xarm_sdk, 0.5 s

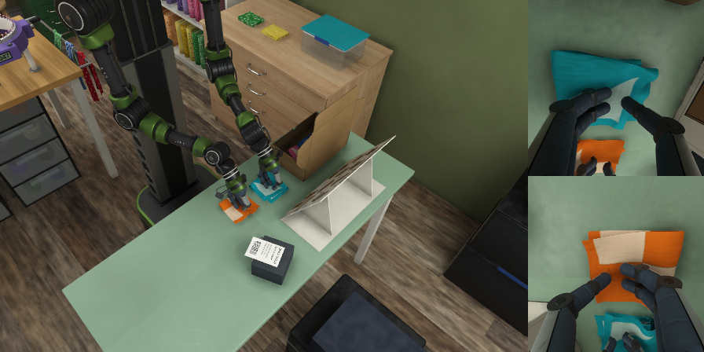R 554 -65 25, 17 4 -98, -98 0 -17, 12, tips 0 -15 145, 12 14 146, -12 14 147. L 561 87 25, 18 -3 -98, 98 7 18, 13, tips 0 15 145, 12 -14 147, -12 -14 147. Base. Camera 1197 -605 1204, -45 46 -77, 70 72 2
right.set_servo_cartesian([554.2, -64.8, 24.9, -170.0, 2.2, -89.8])
right.set_gripper_position(78)
right.move_thumb(0.0, -15.0, 145.0)
right.move_index(11.5, 13.5, 146.4)
right.move_middle(-11.5, 14.0, 146.9)
left.set_servo_cartesian([560.9, 87.4, 25.5, 169.9, 2.3, 93.8])
left.set_gripper_position(85)
left.move_thumb(0.0, 15.5, 145.4)
left.move_index(11.5, -14.3, 146.6)
left.move_middle(-11.5, -14.4, 146.8)
base.move(0.0, 0.0, 0.0)

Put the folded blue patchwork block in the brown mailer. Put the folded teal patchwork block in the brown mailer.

right.set_servo_cartesian([553.5, -65.0, 17.3, -170.0, 2.2, -89.8])
right.set_gripper_position(80)
right.move_thumb(0.0, -14.8, 145.1)
right.move_index(11.5, 13.8, 146.5)
right.move_middle(-11.5, 13.7, 146.1)
left.set_servo_cartesian([560.8, 87.8, 21.7, 169.9, 2.3, 93.8])
left.set_gripper_position(87)
left.move_thumb(0.0, 15.1, 144.9)
left.move_index(11.5, -14.2, 146.7)
left.move_middle(-11.5, -14.2, 146.9)
base.move(0.0, 0.2, 0.0)
